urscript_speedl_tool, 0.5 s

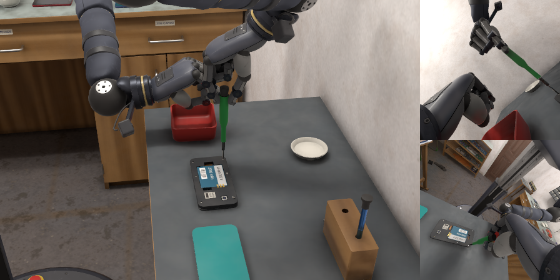R 24 468 833, -1 100 5, -99 -1 10, 1, tips 15 37 124, 16 61 124, 7 45 63, -10 43 56, -22 42 51. L 20 528 947, 85 49 20, -51 86 5, 0, tips 21 -44 81, 17 -48 124, 6 -44 74, -10 -40 66, -23 -38 60. Base. Camera 1489, 0 56 83, 100 1 0

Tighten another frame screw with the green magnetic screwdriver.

speedl(in_tool([0.003, -0.001, 0.000, 0.05, -0.02, 1.00]), a=5) # right
rq_move(255) # right
set_thumb([0.000, 0.000, 0.000]) # right
set_index([0.000, 0.000, 0.000]) # right
set_middle([0.000, 0.000, 0.000]) # right
set_ring([0.000, 0.000, 0.000]) # right
set_little([0.000, 0.000, 0.000]) # right
speedl(in_tool([0.000, 0.000, 0.000, 0.00, 0.00, 0.00]), a=5) # left
rq_move(255) # left
set_thumb([0.000, 0.000, 0.000]) # left
set_index([0.000, 0.000, 0.000]) # left
set_middle([0.000, 0.000, 0.000]) # left
set_ring([0.000, 0.000, 0.000]) # left
set_little([0.000, 0.000, 0.000]) # left
set_base([0.000, 0.000, 0.000])
